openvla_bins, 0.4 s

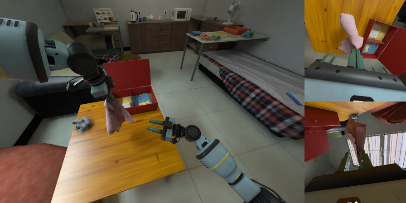R -11 124 538, -95 -14 26, -29 69 -66, 33. L -190 -16 471, 7 51 86, -25 -82 51, 2. Base. Head 0 45. Camera 1233, 0 -71 -71

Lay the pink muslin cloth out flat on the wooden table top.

115 125 131 129 116 141 77 128 128 128 128 128 128 2 128 128 128 128 128
